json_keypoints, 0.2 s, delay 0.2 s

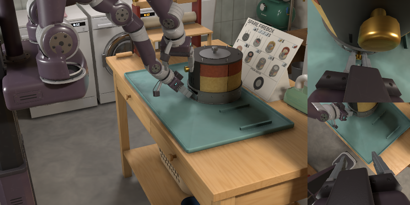R 464 -95 294, 25 36 -90, 82 -57 0, 78. L 627 197 35, 70 0 -71, 0 -100 -1, 21. Base. Camera -39 -1268 792, 29 85 -45, 94 -34 -4
{"right": {"points": [433.9, -137.7, 401.6, 423.8, -66.9, 293.6, 504.0, -122.4, 293.7]}, "left": {"points": [542.7, 196.8, 120.4, 626.8, 176.3, 34.8, 626.9, 217.3, 35.0]}, "base": [0.0, 0.0, 0.000]}

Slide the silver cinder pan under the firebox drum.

{"right": {"points": [433.9, -137.7, 401.7, 423.6, -66.9, 293.8, 503.8, -122.4, 293.8]}, "left": {"points": [545.7, 197.2, 120.1, 630.1, 187.3, 34.8, 630.2, 207.4, 34.9]}}
